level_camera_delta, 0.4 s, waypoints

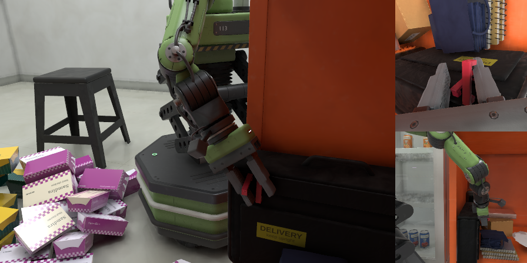R 105 321 510, 50 80 -34, -77 59 25, 35. Camera 538, -1 36 93, 100 3 0

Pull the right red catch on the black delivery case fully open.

R499497498482500505491
